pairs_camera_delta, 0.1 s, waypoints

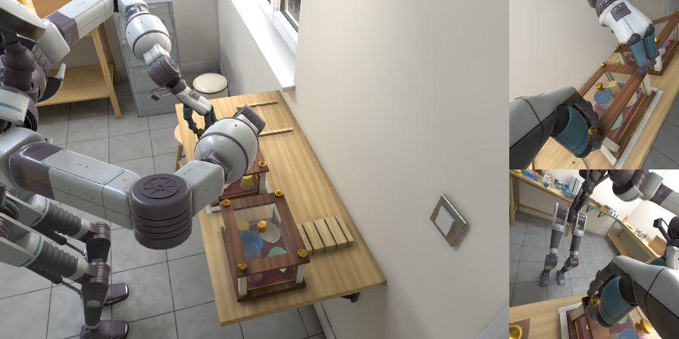R -136 9 1286, 0 72 69, -90 -29 31, 15, tips 22 41 153, 34 74 154, 9 78 154. L -201 -147 1444, -1 71 70, -98 -13 12, 14, tips 22 -41 153, 34 -73 154, 8 -77 154. Base. Camera 1067, 1 -72 -70

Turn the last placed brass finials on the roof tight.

R: position x=+2 y=-2 z=+0 rotation rx=+0.9 ry=+15.6 rz=+15.1 grip=-15 thumb thumb_x=+0 thumb_y=+11 thumb_z=-3 index index_x=-1 index_y=-7 index_z=-2 middle middle_x=+0 middle_y=-5 middle_z=-2 | L: position x=+1 y=-1 z=+0 rotation rx=-1.1 ry=+16.7 rz=+16.3 grip=-13 thumb thumb_x=+0 thumb_y=-11 thumb_z=-4 index index_x=-1 index_y=+6 index_z=-2 middle middle_x=+0 middle_y=+8 middle_z=-3 | base forward=+0 left=+0 turn_left=+0.0
